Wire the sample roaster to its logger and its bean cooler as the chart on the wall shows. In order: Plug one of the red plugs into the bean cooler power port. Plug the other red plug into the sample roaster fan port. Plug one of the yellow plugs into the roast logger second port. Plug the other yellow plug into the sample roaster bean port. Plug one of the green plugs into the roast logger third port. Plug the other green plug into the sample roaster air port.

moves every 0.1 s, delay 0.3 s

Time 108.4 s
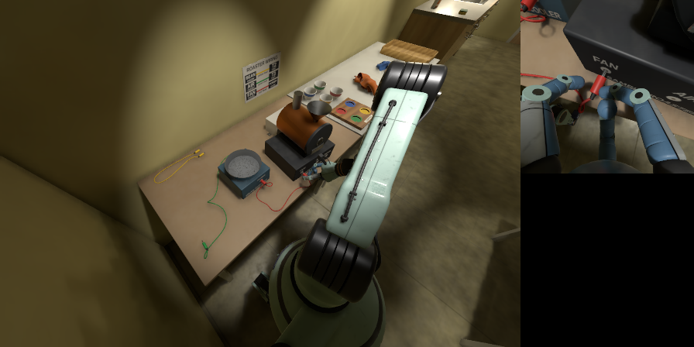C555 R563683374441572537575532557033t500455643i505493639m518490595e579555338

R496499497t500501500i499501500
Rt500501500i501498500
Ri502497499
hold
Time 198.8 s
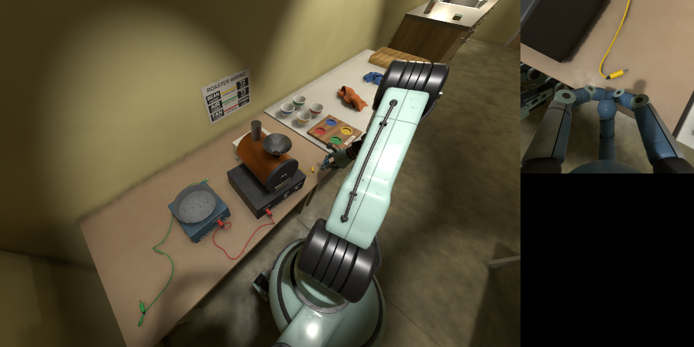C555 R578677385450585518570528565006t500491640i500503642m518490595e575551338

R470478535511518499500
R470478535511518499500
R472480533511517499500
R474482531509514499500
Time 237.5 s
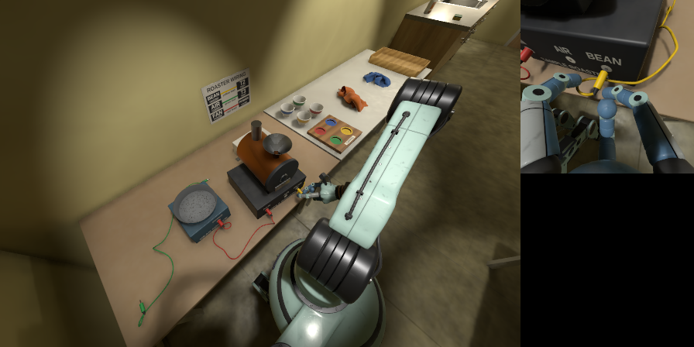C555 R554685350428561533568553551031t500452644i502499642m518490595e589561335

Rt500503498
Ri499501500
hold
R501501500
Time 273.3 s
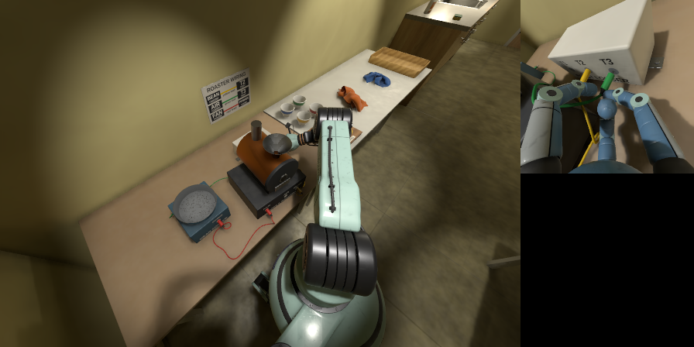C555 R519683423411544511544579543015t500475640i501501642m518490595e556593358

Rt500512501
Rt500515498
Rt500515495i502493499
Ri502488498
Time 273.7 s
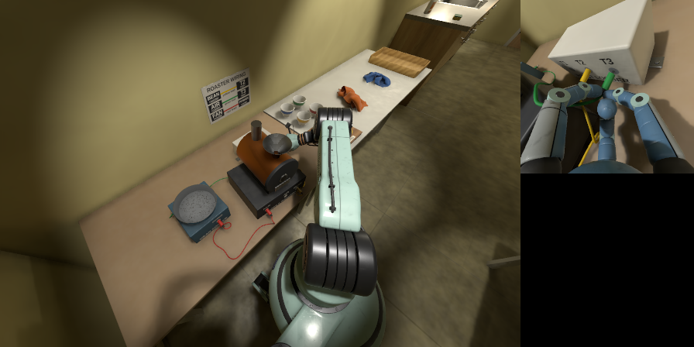C555 R519683423411544511544579543010t500484643i501502641m518490595e556593358

Ri499486496
Ri497485495
Rt500511494i495484493
hold
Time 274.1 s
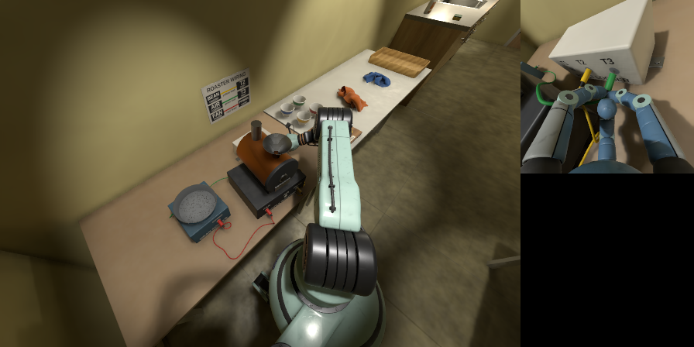C555 R519683423411544511544579543009t500490644i501506643m518490595e556593358

hold
R498500502501500498500
R497500503503500497500
R497500503503500497500
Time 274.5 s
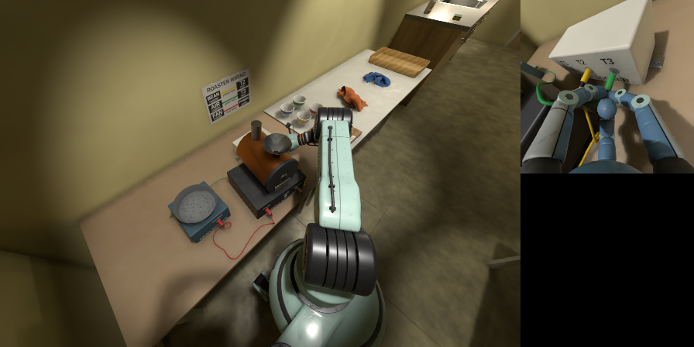C555 R519683423411544511544579543008t500489644i500505643m518490595e556593358

R496500503503500497500i503491498
R496500503503500496500i504489497
R496500504503501496500i504489497
Ri503488496
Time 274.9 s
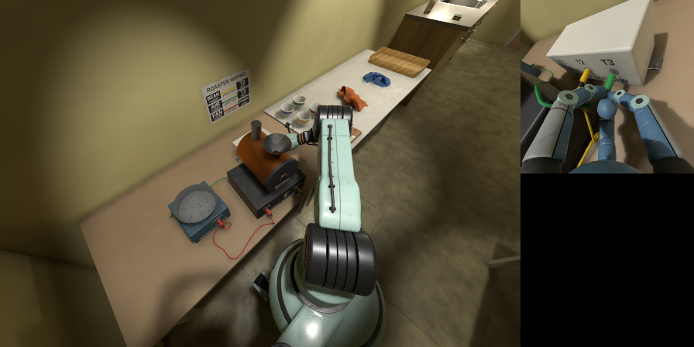C555 R518683423413547512547576546008t500489644i498505642m518490595e555590359

Ri502488496
Ri501487497
hold
R497501503500500500500
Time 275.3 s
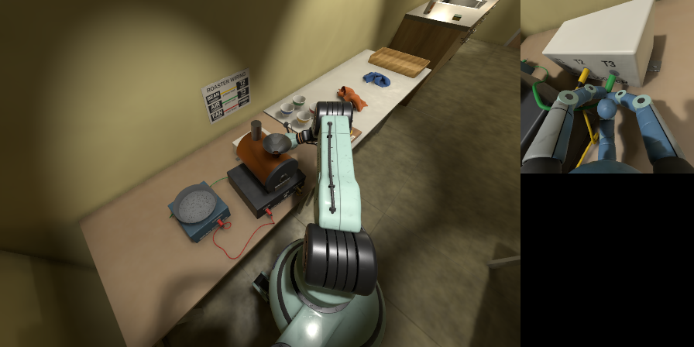C555 R518682424414550514550572548009t500490644i499506641m518490595e554588359

R497501504497500503500
R497501505494501507500
R497501506492501508500
R497501506492501508500
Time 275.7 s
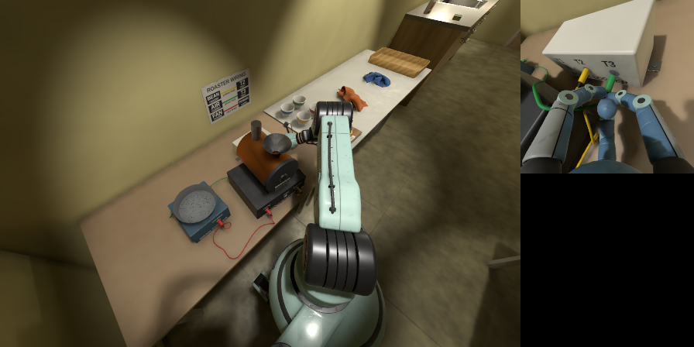C555 R518682423414549513549573548009t500490643i499506641m518490595e554589359

R497502505492501509500
R496502505492501509500
R496502505492501508500
R496502505493501507500
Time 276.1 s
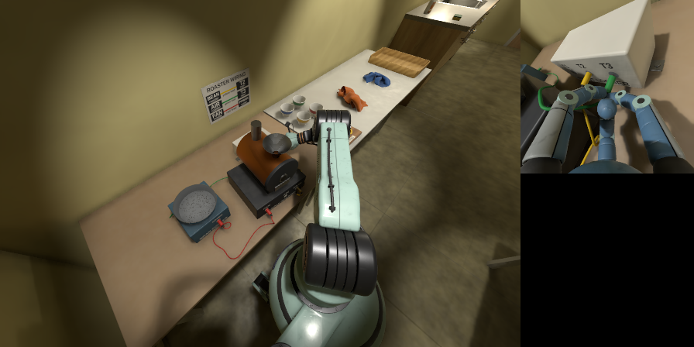C555 R518682424409540508540583539009t500490644i498506641m518490595e557599359

R497503503495501505500
hold
hold
R497501503502500497500
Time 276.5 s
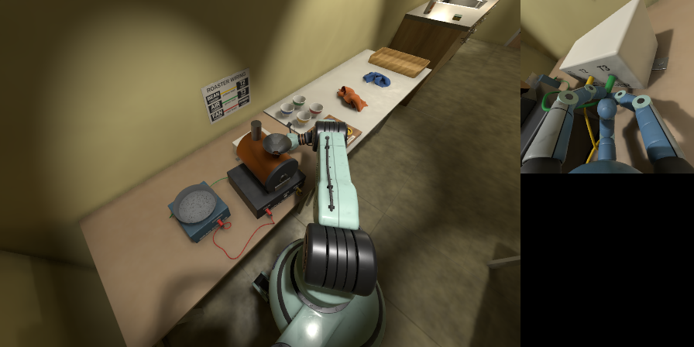C555 R517682425405530504530591529009t500490644i498506641m518490595e558608358

R496500503505500495500
R496500503507501493500
R497500503506501493500
R498500501504500495500
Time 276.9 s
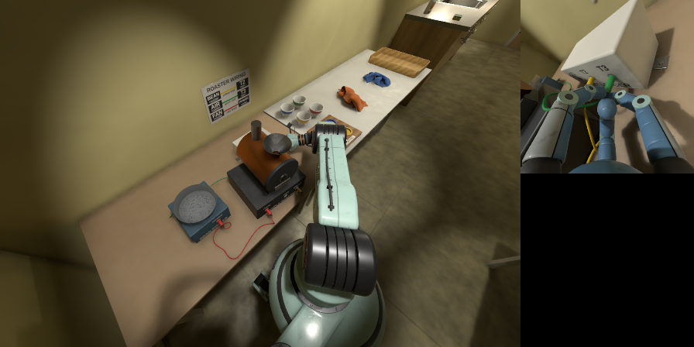C555 R517682425405532504531590531009t500490644i498506641m518490595e557606359

R500501500502500497500
R501501499502500498500
R502501498502500498500
hold
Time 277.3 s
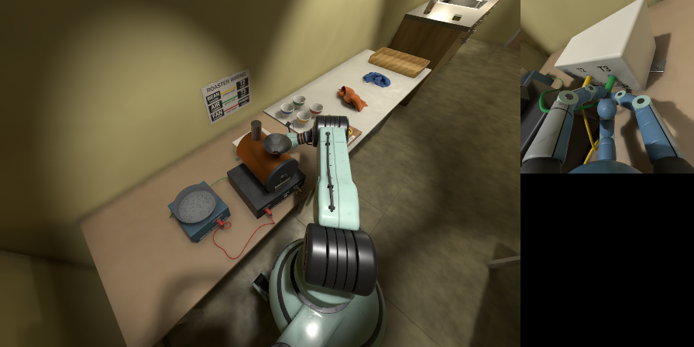C555 R517682425408538508538584538009t500490644i498506641m518490595e557599359

hold
Rt500496499i503490499
Rt500491499i503488499
R501500499t500489501i502488499
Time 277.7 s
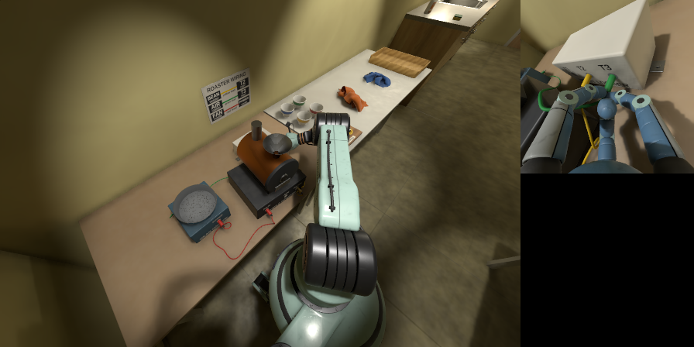C555 R518682424409540509540583539009t500490644i499506642m518490595e557598359

Rt500489500i502487498
Rt500489500i501487497
Rt500490499i501488495
R499498500500500500500t500490499
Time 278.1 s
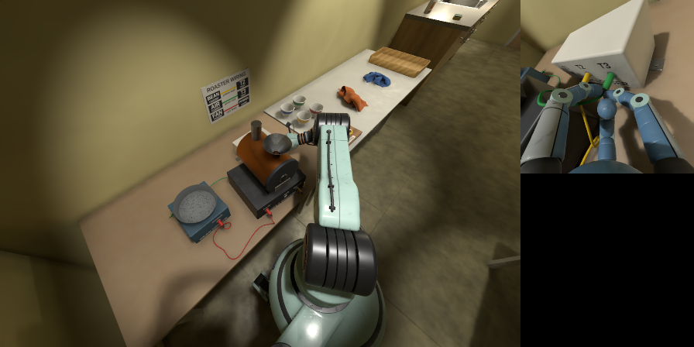C555 R518683424409540508540583539012t500480644i501501642m518490595e557598358

Rt500490499i502490495
R499498499i501490495
hold
Ri500490496
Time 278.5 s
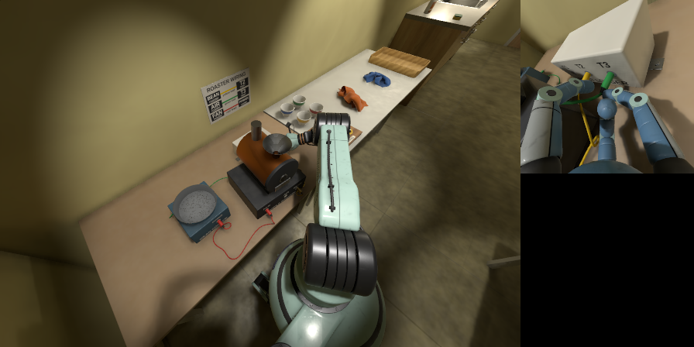C555 R518683424409540508540583539020t500467643i501500641m518490595e557598358

Ri499490496
R501497501i498490497
R506493506i497490497
R512487510
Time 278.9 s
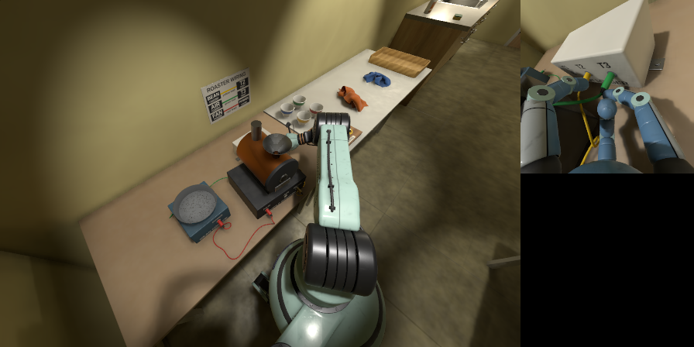C555 R518683424409540509540583539025t500461643i502500641m518490595e557597358

R515481512499502499500i499492498
R513478511498505497500t500501500i500505502
R508472507498509493500t500502499i501508503
R502468502498514489500i502508502
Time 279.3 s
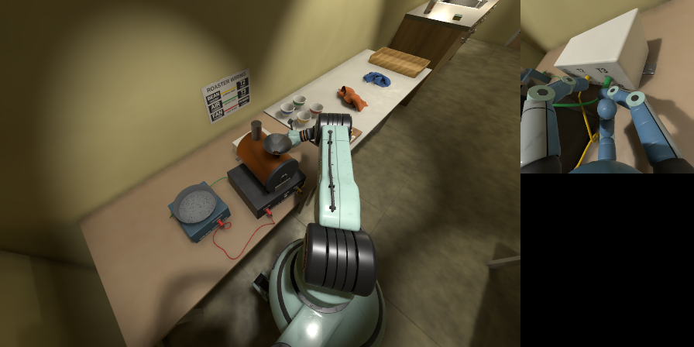C555 R522678428409541509541583538029t500461643i499491638m518490595e559597358

R499462499499518483500t500502499
R497458498501519477500
R495452499505519474500t500501499
R492451500508518475500
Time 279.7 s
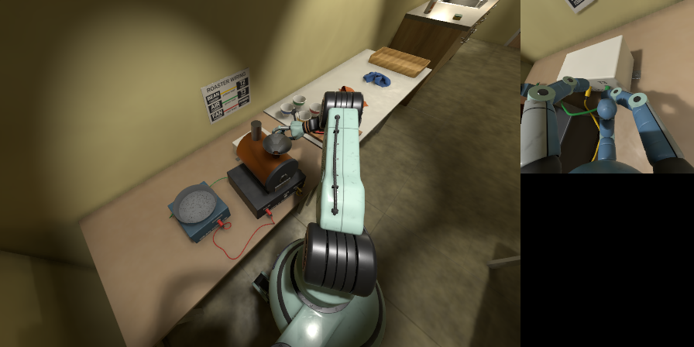C555 R524664430420555526560575526022t500463642i500500641m518490595e554570354

R486457504506522480500
R480469508503527486500
R477477510503530489500
R475483509503530492500
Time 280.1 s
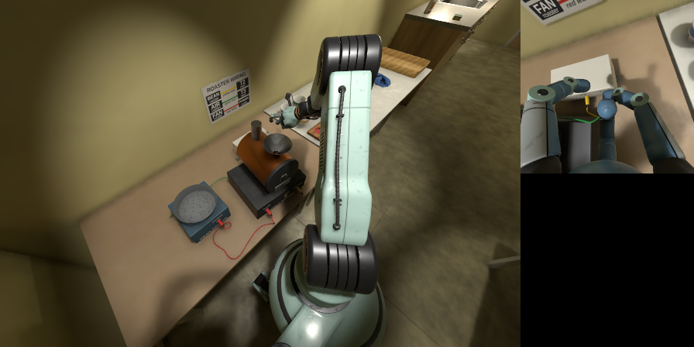C555 R522644431455573551587549507022t500464641i501500641m518490595e539539338

R472486506503530493500
R467489503503529494500
R457495493502524494500
R448503482500518494500
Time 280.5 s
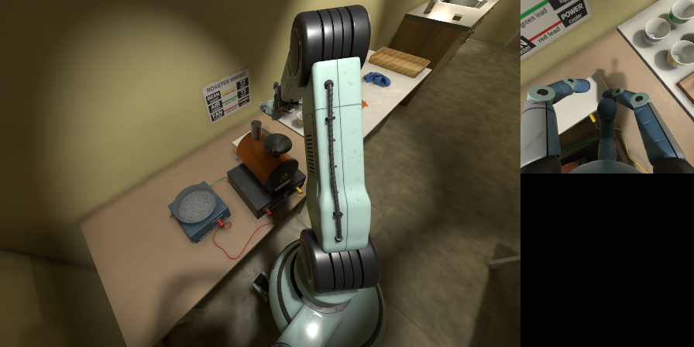C555 R512636435491574566587538469022t500464641i501500641m518490595e524532329

R446509474499515494500
R448513469499514494500
R452514467498510494500
R453515465496505495500
